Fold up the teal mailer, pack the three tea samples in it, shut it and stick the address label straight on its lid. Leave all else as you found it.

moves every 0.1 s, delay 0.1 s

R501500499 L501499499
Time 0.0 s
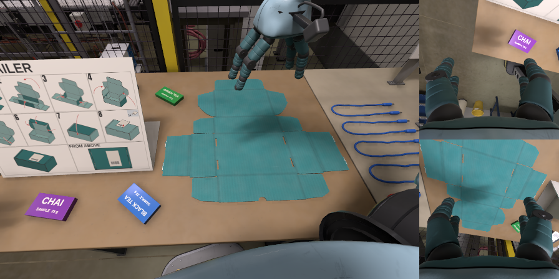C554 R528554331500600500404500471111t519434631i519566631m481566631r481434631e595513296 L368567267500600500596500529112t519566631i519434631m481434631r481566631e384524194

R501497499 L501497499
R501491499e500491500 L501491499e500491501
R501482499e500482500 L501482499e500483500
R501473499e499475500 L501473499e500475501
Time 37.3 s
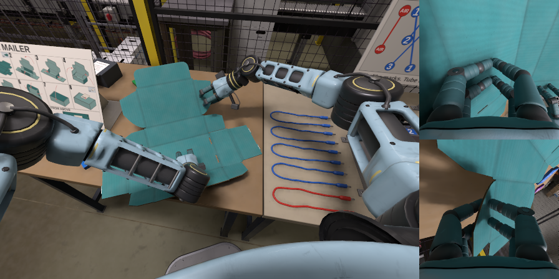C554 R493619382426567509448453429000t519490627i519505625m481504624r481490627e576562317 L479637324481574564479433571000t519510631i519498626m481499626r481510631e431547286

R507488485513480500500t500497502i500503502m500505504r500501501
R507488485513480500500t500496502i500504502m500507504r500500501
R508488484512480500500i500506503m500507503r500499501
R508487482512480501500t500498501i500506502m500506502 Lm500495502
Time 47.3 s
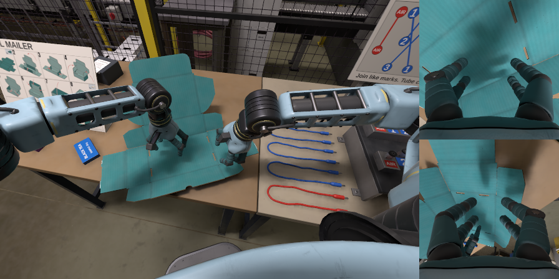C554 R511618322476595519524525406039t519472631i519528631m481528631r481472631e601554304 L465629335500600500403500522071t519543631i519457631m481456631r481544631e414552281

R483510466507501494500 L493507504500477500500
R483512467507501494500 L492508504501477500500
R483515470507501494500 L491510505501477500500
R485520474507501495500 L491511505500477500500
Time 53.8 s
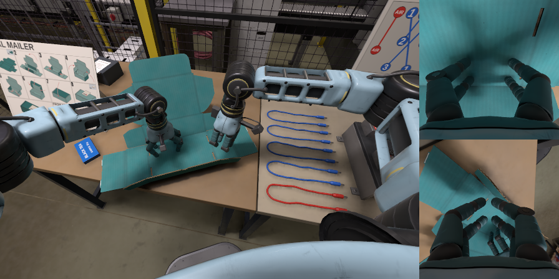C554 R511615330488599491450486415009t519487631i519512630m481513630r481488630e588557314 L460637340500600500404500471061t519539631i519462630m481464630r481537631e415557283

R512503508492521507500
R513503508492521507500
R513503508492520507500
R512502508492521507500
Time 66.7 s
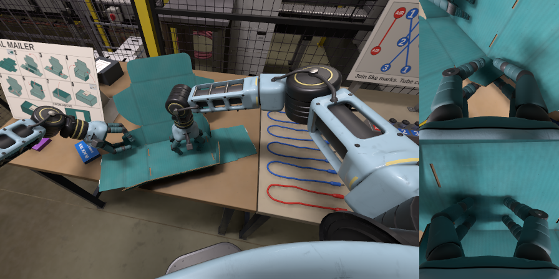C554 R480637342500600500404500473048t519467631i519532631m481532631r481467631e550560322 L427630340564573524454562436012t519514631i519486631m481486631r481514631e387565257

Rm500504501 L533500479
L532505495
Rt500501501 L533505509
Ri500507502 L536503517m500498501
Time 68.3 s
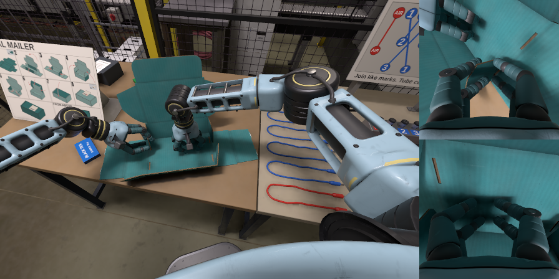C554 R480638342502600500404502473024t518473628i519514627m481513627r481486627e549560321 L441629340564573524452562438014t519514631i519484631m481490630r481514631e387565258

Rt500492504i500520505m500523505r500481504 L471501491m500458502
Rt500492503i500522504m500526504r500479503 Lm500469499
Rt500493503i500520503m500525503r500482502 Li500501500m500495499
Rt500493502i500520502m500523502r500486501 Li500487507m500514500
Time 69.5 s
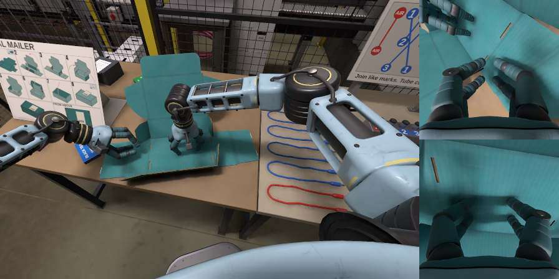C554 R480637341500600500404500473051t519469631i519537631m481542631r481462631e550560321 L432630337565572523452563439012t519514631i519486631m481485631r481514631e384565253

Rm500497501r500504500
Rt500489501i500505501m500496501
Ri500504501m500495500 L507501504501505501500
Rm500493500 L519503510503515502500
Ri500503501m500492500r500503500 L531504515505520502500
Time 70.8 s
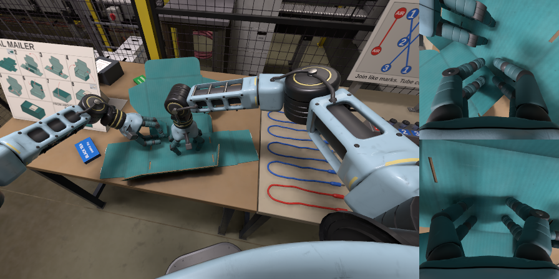C554 R479637341500600500404500473052t519466631i519535631m481530631r481470630e550560321 L453631350568572513443563446012t519514631i519486631m481486631r481514631e402569271

Rt500491501i500500501m500498500r500497501 L489498492506505501500m500501500r500501500
Rt500492501m500505501 L477497486508508501500m500502499
Ri500499501m500507501 L467497483506506501500
Ri500498500 L460498486m500502499
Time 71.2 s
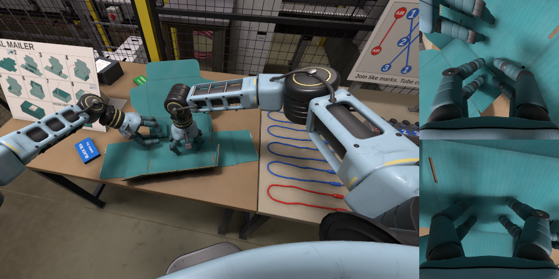C554 R479637341500600499404500473052t519466631i519535631m481526631r481469631e549560321 L450631348567573514442564450012t519514631i519486631m481484632r481514631e399568269

Rm500507500r500498500 L456499489
Rm500507500r500497500 L462499492
Ri500497500 L476500496
Rm500506501
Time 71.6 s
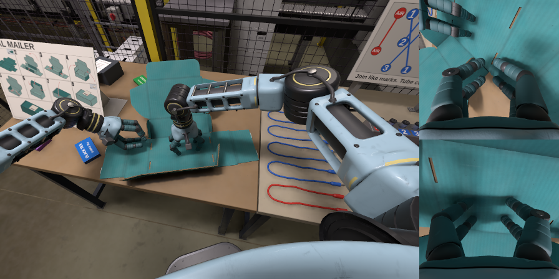C554 R480637341500600500404500473053t518466631i519535631m481531631r481468631e550560321 L436630344567572514440565453012t519514631i519486631m481486631r481514631e393568264

Ri500496501m500506501
hold
Ri500495501r500499501
Rt501492501
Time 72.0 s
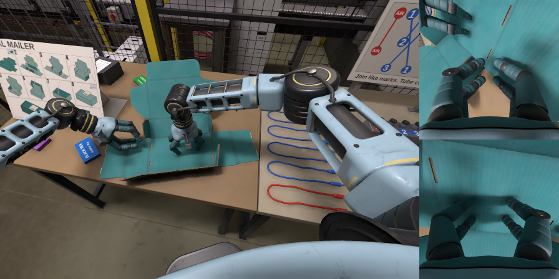C554 R479637341500600500404500474053t518467631i519536631m481533631r481466631e550560321 L433630343567573514440565453012t519514631i519486631m481486631r481515631e393568263

Ri500494501r500500501
L502500501
Rt501493500i500493500
Rr500501500
L502500500
Ri500492500
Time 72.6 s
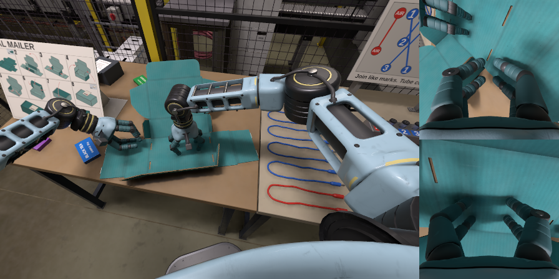C554 R479637341500600500404500474055t519464631i519535631m481535631r481466631e550560321 L433630344567573514440565453012t519514631i519486631m481486631r481515631e393567263

Rt500496501m500502501
Rt500497501i500491500 L500501501500501500500
Ri500490500m500501500 L493501496504504501500
Rt500498501 L484500490509507502500
Ri500489500 L475500484513510503500
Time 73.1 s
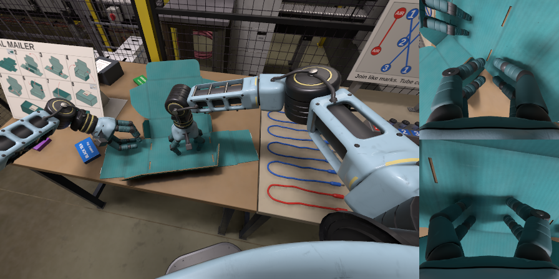C554 R479637341500600500404500474055t519464631i519536631m481535631r481467631e550560321 L432630343567573514439565454012t519514631i519486631m481486631r481515631e392568263

Rt499499501m500500501r500501501 L470500480515512504500
Ri500488500m500499501 L472500475516514504500
Rt499500501 L476500470516515503500
Rt499501501i500487500m500499501 L486500460515516503500
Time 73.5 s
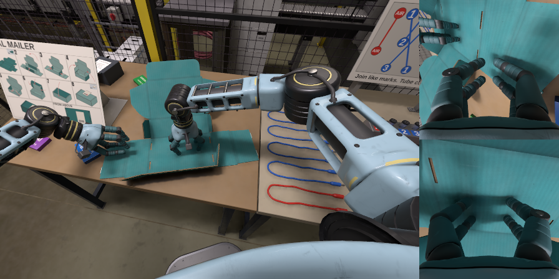C554 R480637341500600500404500474055t519464631i519535631m481535631r481466631e550560321 L423630336566573517432568475012t519514631i519486631m481486631r481515631e386567254

Rm500498500r500502500 L495499451513517503500
Rt499502501 L502498445512518503500
Ri500486499m500497500 L505498444511518503500
Rt499503500 L509503452508514502500
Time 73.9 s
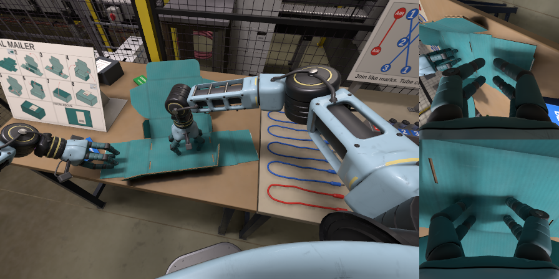C554 R480637341500600500403500474055t519464631i519535632m481535631r481467631e550560322 L419630320567573517426567501012t519514631i519486631m481486631r481515631e379565239

L513507465504509501500
Rt500504500i500486498m500496500 L512507480
Ri500485498 L510504492
Rt500505500 L517503501
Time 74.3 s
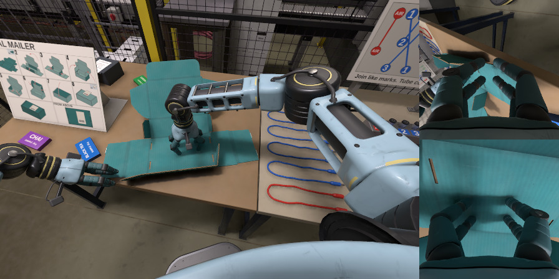C554 R480637342500600500403500474053t518465631i519534631m481535631r481467631e550560322 L423631307567573515426565516012t519514631i519486631m481486631r481515631e376563229

Rm500494500 L527504508
Ri500502501m500493500 L526502517
Ri500510501m500492500r500499501 L515498525e505503523
Ri500511501m500491500 L505495532499498500500
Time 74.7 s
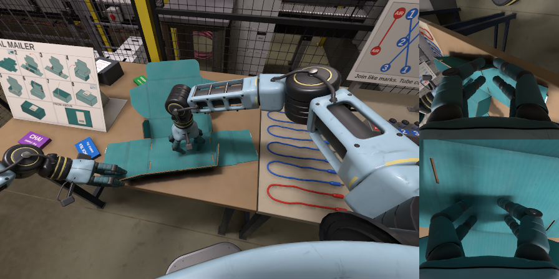C554 R480637342500600501404500474038t519466631i519521630m481537631r481469631e550560322 L430632308567573514426565516012t519514631i519486631m481486631r481515631e377565232

Rt499504501i500513501r500498501 L502494537497496499500
Ri500512501m500490500 L508496539497496499500
Ri500511501m500489500r500497501 L516498539497498500500
Ri500510501m500488500 L524502529496502500500
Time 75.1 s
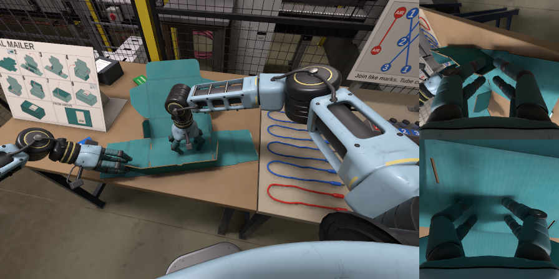C554 R480637342501600501404501474047t519466631i519529630m481537631r481469631e550560322 L431630320568572514426567512012t519514631i519487631m481486631r481515631e379566242

Rr500497500 L529505517493506500500
Ri500507501m500488500 L535506506494506500500i500499501
Rt500505500m500487500r500497500 L539504502i500498501
Rr500497500 L542504496i500494503
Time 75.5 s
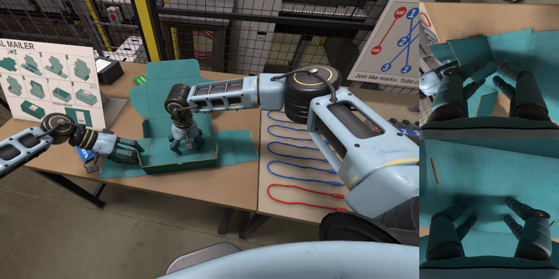C554 R480637341500600500404501473052t519466631i519534631m481536631r481468631e550560322 L440630327569572506427568511007t519514631i519491629m481485631r481515631e385568253

Ri500505501 L540505491500501500500i500489505
Ri500504501m500486499 L532503487502502500500i500487505m500506499
Rt499505500m500485499 L522502486504504500500i500490503m500502500
Ri500503501 L512502488
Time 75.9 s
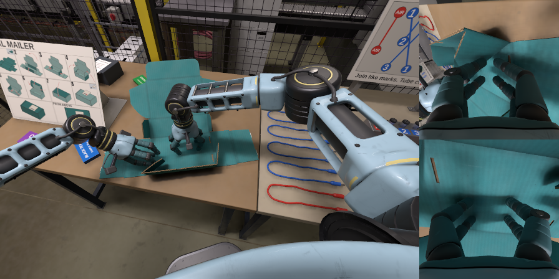C554 R480637342500600500404500473052t519466631i519535631m481536631r481466631e550560322 L453631325569573504427568512011t519514631i519487631m481486631r481515631e387569256

Rt499505500m500486499 L505501494
Ri500502501 L493500502498499500500
Rm500487499 L482499509496496500500i500499500
Ri500501501 L469499510i500501500
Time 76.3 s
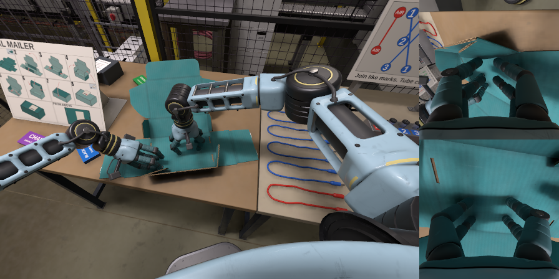C554 R480637342500600500404500473052t519466631i519535631m481532631r481466631e550560322 L455631322568573504428567516017t519514631i519481633m481486631r481515631e386569254

Rt499506501 L461499506i500503499
Ri500500501m500491499 L455499502i500503499
Rt499506500r500499500 L455500500i500504499
Ri500499500m500496499r500501500 L467500499i500503499
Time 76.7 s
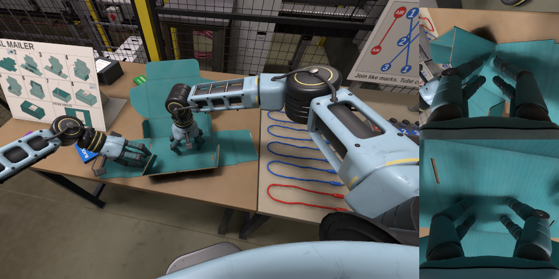C554 R480637342500600500404500473052t518467631i519536631m481527631r481466631e550560322 L443631324569573504427568512016t519514631i519483632m481486631r481515631e385568252

Ri500498501m500500499
Rm500503500
Ri500496501m500505501 L500501501
Rt500504500m500508501r500502500
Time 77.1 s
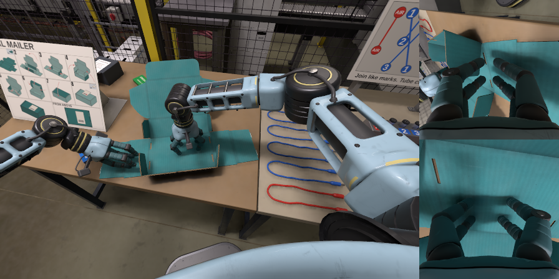C554 R480637342501600499404500474052t518468631i519536631m481524630r481466631e550560321 L434631323569573504427568512013t519514631i519485631m481486631r481515631e383568250

Ri500495501m500508501
Ri500494501m500509501 L501500501t500504500i500496500m500495500r500504500
Ri500493501m500508501 L499495503498497503500t500516500i500485500m500483500r500516500
Rm500508501r500502501 L498488504497493506500t500521500i500479500m500478500r500521500
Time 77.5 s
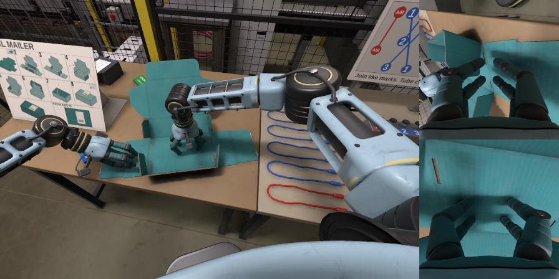C554 R480637342500600500404500474052t518468631i519537631m481529630r481466631e550560321 L434631323568573504427568512014t519515631i519485631m481486631r481515631e383568250

R502512499i500492501m500508501 L496482506496490510500
R502508499t500503501r500503501 L495478508495488512500
R502508499500499500500i500491501m500506501 L495476509494488513500
R501508499500498500500i500491500 L496476508494488514500e499477505
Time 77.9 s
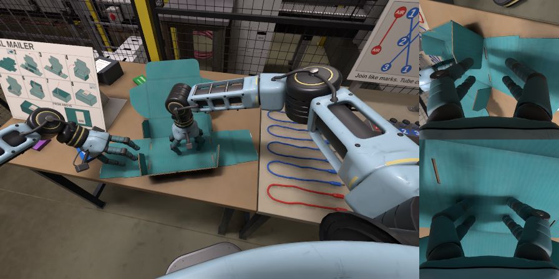C554 R480637341500600500404500474052t518468631i519536631m481534631r481466631e550559321 L433626325560580507420560501053t519535631i519466631m481466631r481534632e382563249

R501508498500497500500t500503500i500490500 L498477508494488514500e501478507
R501508498500496500500m500501500r500504500 L499479508494488514500e504477512
R501508497500496500500i500490499m500500499 L503481509494491515500e508480517
R502508497500496500500t500503499m500499500r500504499 L506483510495494517500e512483521
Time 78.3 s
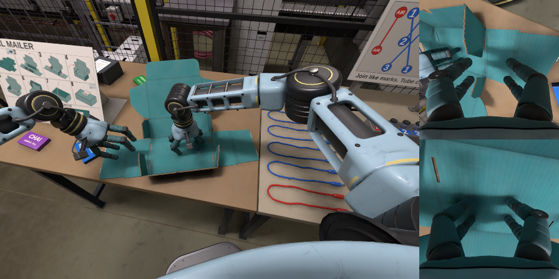C554 R480637341500600500404500471050t519468632i519534632m481537632r481466632e550559321 L431618327545589509412546484055t519536631i519464631m481464631r481536631e382555251

R502508497500496500500t500502499i500491499m500498500r500505499 L511485511496498519500e516485527
R502508497500496500500m500497500 L514487512496499520500e523483532
R502508497500496500500m500497500 L516489512496500520500
Rt499500500i500494500 L517490512496500519500
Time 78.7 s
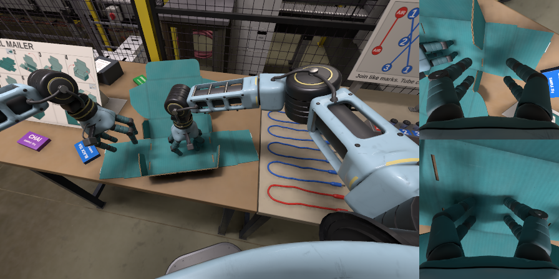C554 R480637340500600500405500468046t519469631i519531631m481535631r481467631e550559321 L433613331525597505406525478056t519536631i519464631m481464631r481536631e387549259

R502511497i500495500m500498500 L516491510496500517500
R502514497t500499500i500496500m500498500 L513493508497500514500
R503515498i500497500m500498500 L508496505498500509500
Rm500498500
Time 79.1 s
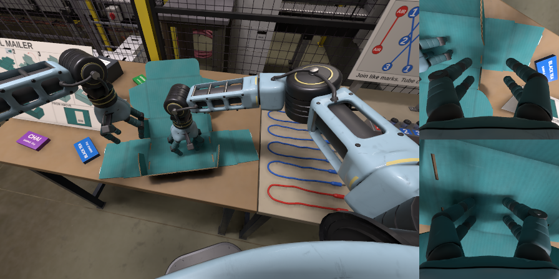C554 R479637340500600500406500466044t518469631i519530631m481534631r481467631e550559321 L438609334504600500403504477056t519536631i519464631m481464631r481536631e396544270

Rt500499501i500499501
Rt500498501
Ri500500501
Ri500501502m500498501r500504501 L501500501
R503514497i500502502 L501500500 B500501498
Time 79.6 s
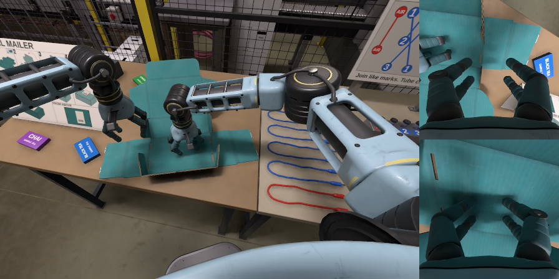C554 R479637341500600500406500466045t518468630i519529630m481533631r481467631e550559321 L438608335500600500403500477056t519536631i519464631m481464631r481536631e398543272

R503514496499498500500t500497502 L500500498500499500500 B502503495
R502515494499497499500i500503502m500497501 L499500495500498500500 B503505492
R502515493499496499500i500503501 L499501492500497500500 B505508489
R502515492500496500500t500495501i500504501 L499501490500497500500 B506510486
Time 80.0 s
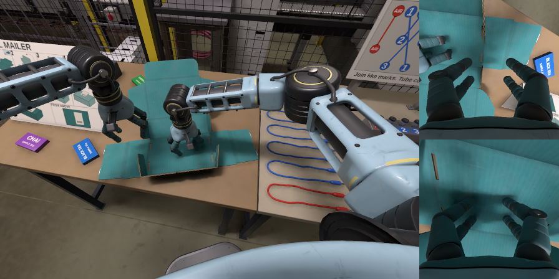C554 R479636340500600500406500465044t518469631i519530631m481534631r481467631e549559321 L438608335500600500403500476056t519536631i519464631m481464631r481536631e398543271

R501515492500495500500i500505501 L499501488500496500500 B507511483
R501515491499495500500t500495501i500506501 L499500487500496500500 B507512481
R501515491499495500500m500497500 L499500486499495500500 B507513481
R502515491499495500500t500494501i500507501 L499500486499495500500 B508513481
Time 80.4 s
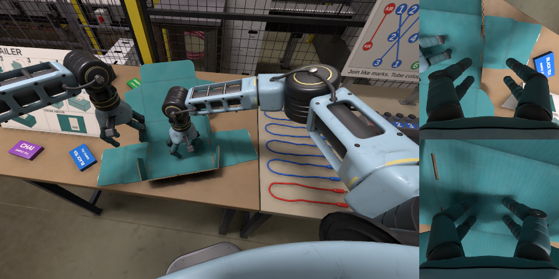C554 R478636338500600500408500460044t519469631i519530631m481533631r481467631e549559321 L438608330500600500404500472056t519536631i519464631m481464631r481536631e395543269

R502515491500495500500i500508501e500504499 L500500486499495500500 B508512481
R502515492499495500500i500509501e500503499 L500500487500496500500 B507512482
R502515493499496500500t500494501 L501500489500496500500 B506511483
R502515493499496500500t500493500i500510501 L501501490500496500500 B506509486
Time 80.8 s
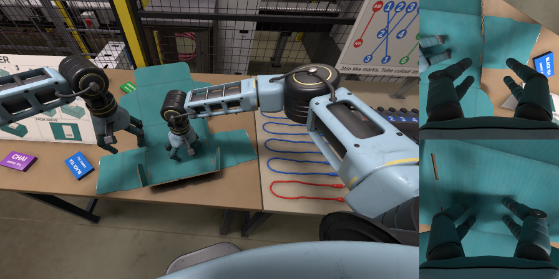C554 R478637335500600500411500455045t519469631i519530631m481533631r481467631e549559321 L438609325500600500406500466056t519536631i519464631m481464631r481536631e392543266

R502515494i500511501 L501501492499497500500 B505507489
R503515496499498500500 L502501495499498500500 B503505492
R503515498499498500500i500512501 L501500497 B501503496
Rm500496501r500503500
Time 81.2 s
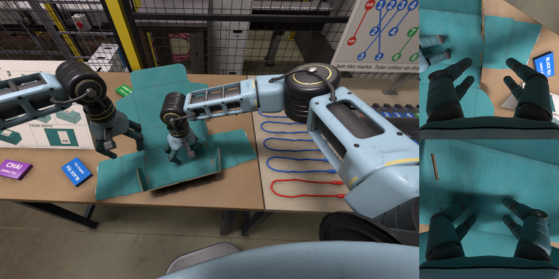C554 R477637333500600500412500452049t519465631i519530631m481534631r481467631e549559321 L438609322500600500407500463056t519536631i519464631m481464631r481536631e390542264

Rt500497501i500512502
Ri500513501
Rt500498501
Rt500498501i500513501m500496500
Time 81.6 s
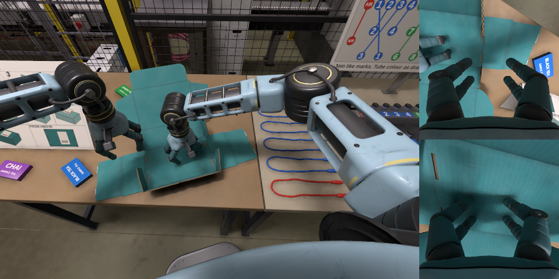C554 R477637333500600500413500451050t519465631i519532631m481534631r481467631e549559321 L438609322500600500407500462056t519536631i519464631m481464631r481536631e390542264

Rt500499501
hold
Ri500508501
Rt500500501m500495500
Ri500507501
Ri500506501
Rt500501500r500502500
R500500501500500500500i500505501 L500500503
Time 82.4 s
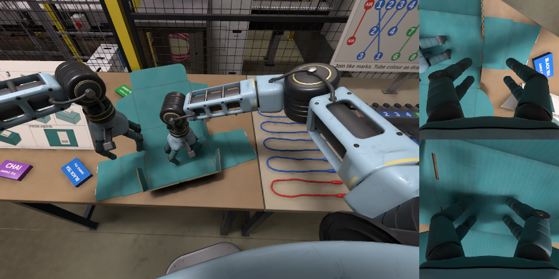C554 R477637333500600500413500451054t519465631i519536631m481534631r481467631e549559321 L438609322500600500407500462056t519536631i519464631m481464631r481536631e390542264

L497501517502503501500
Rt500502500i500504501 L494502532504506502500
R501501499r500499500 L494506537506507502500
Ri500501500m500500501 L495512534506507502500
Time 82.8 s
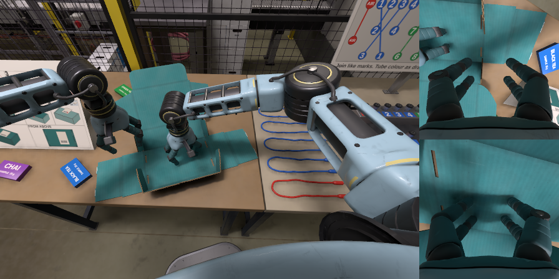C554 R477637332500600499413500451055t519466631i519538632m481530631r481469631e549558320 L437609327499600502406500466056t519536631i519464631m481464631r481536631e392542264

Ri500499500m500503500r500498500 L496525522
Ri500498500m500504500 L498536511i500501500r500499500
Ri500497500 L501535504t500496499i500506499m500506499r500494499
Ri500497500m500503500 L503527501t500495500i500505500m500505500r500495500
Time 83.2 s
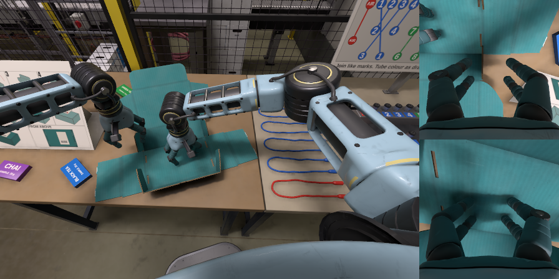C554 R477637332500600500413500451054t519467631i519537632m481531631r481467631e549558320 L435618335498600505404500471055t519536631i519464631m481464631r481536631e396546268

R502501499i500496500m500501500 L505515500t500495500i500505500m500505500r500495500
Ri500496500 L506506500t500498500r500497500
Ri500495499 L506502500t500495499i500508499m500508499r500492499
Ri500495499 L506500501t500495500i500505500m500505500r500495500
